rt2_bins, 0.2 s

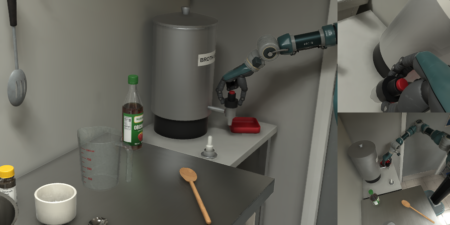R 510 -381 150, 0 0 -100, 99 13 0, 43, tips 14 18 124, 24 76 125, 6 76 125, -10 42 56, -22 41 51. Base. Camera -51 1382 776, 39 -85 -35, -91 -42 3

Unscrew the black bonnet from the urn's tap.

0 128 128 127 128 128 85 132 128 126 128 128 130 128 128 130 128 128 128 128 128 128 128 128 128 128
